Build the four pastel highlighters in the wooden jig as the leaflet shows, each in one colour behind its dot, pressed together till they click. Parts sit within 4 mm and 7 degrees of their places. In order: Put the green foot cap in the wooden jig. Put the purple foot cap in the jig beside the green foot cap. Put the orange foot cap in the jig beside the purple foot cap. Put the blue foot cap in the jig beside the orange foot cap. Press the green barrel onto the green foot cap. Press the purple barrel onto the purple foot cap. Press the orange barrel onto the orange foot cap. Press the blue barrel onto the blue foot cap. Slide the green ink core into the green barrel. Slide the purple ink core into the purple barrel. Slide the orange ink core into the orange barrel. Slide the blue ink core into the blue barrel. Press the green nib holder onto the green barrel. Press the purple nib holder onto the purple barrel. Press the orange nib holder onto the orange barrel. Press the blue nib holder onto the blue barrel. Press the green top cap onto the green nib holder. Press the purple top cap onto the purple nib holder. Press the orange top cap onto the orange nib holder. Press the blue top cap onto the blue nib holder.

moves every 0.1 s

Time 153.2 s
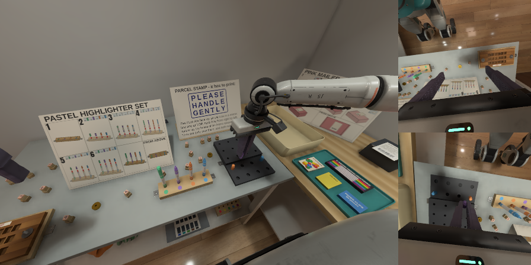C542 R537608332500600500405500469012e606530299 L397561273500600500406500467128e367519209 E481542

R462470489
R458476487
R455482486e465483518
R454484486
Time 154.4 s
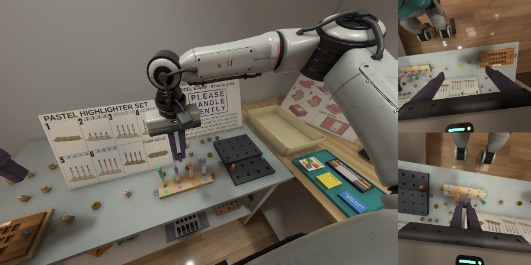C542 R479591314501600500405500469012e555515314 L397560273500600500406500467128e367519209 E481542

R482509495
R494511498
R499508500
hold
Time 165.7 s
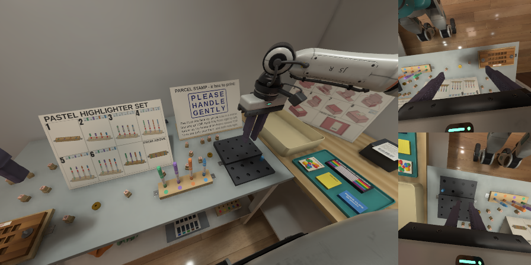C542 R545591335499600499405499469026e609527295 L397561273500600500406500467128e367519209 E481542

R549517515
R547521514
R539529511
R529537509
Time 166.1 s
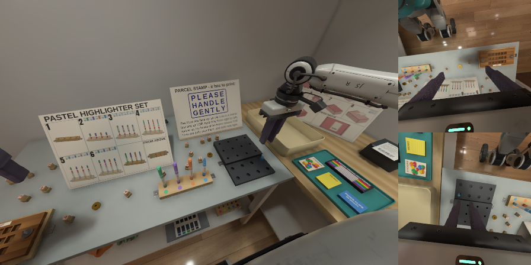C542 R565601341499600499405499469026e617534287 L397561273500600500406500467128e367519209 E481542

R516545505e503506496
R506549502
R500544501
R500538499
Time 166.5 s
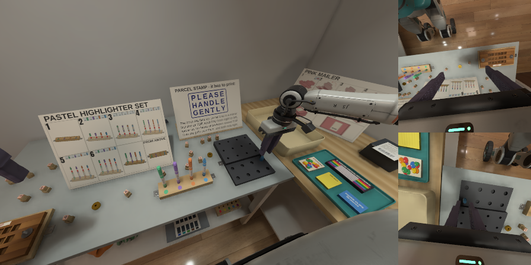C542 R569621342500600499405500469026e617537287 L397560273500600500406500467128e367519209 E481542

R499527499
R500517500
R500508501
R500503500
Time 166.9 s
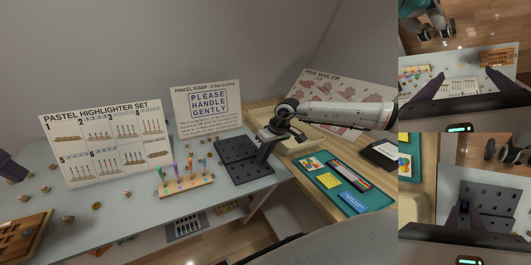C542 R569630342500600499405500469026e616539289 L397560273500600500406500467128e367519209 E481542

hold
hold
R500499500500500500474
hold
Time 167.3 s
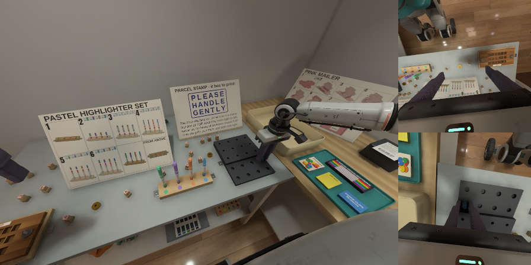C542 R569630342500600500405500469026e616539288 L397560273500600500406500467128e367519209 E481542

hold
hold
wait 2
R500498500
R499487500
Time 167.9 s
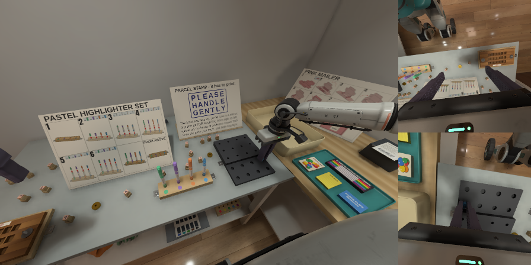C542 R569629342500600500405500469012e616539288 L397560273500600500406500467128e367519209 E481542

R496475499
R484470495
R471469492
R462471489
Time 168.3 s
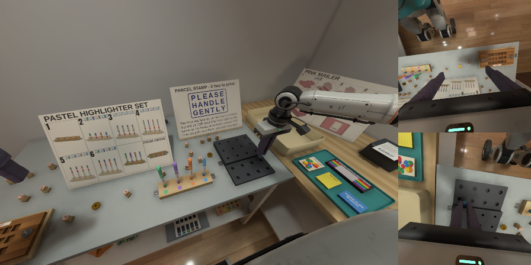C542 R562617340500600500405500469012e616536289 L397560273500600500406500467128e367519209 E481542

R457474487e483485518
R454476486
R454477486
R454478486
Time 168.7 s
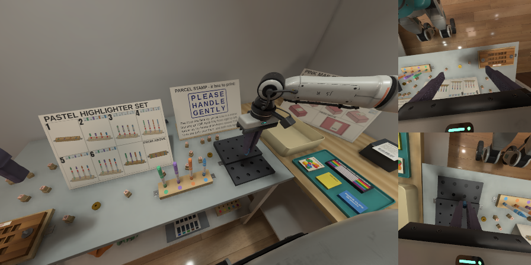C542 R542606334501600500405500469012e607530297 L397561273500600500406500467128e367519209 E481542

R453478487
R453479486e468484520
R453480486e466482518
R453481486e462484517
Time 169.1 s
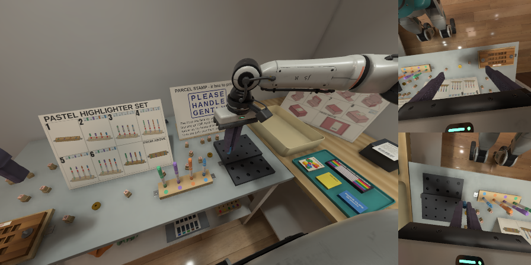C542 R521596327501600500405501469012e593523306 L397561273500600500406500467128e367519209 E481542

R454484486e462487515
R459491488e466491512
R466498490e471494509
R480506494
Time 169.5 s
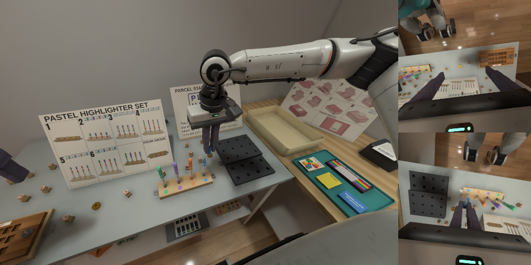C542 R503592322501600500405501469012e577518312 L397561273500600500406500467128e367519209 E481542

R492511498
R498509500
hold
hold
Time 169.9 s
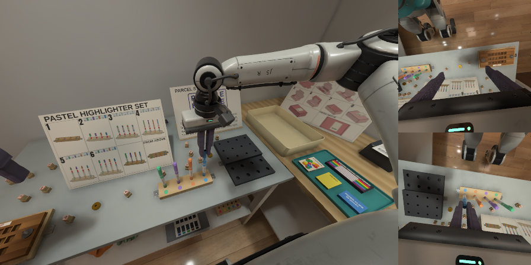C542 R501595321500600500405500469012e575519313 L397561273500600500406500467128e367519209 E481542

hold
R501502500
R501505500
R500508500
